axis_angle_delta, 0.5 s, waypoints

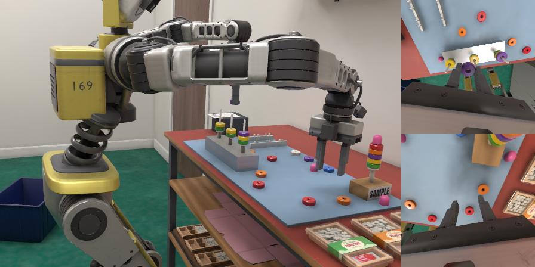R 468 -338 87, -1 0 -100, 36 -93 -1, 44. L 411 31 195, 0 -1 -100, -46 -89 0, 29. Base. Camera -208 -993 386, 43 87 -25, 90 -43 4

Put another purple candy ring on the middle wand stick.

right position: 1.4 -4.0 -2.5; rotation: -0.93 -0.02 -0.36 0.7
left position: -1.4 -2.0 0.8; rotation: -0.08 0.32 -0.95 0.3; gripper: 2.4
base: 0.0 0.0 0.0
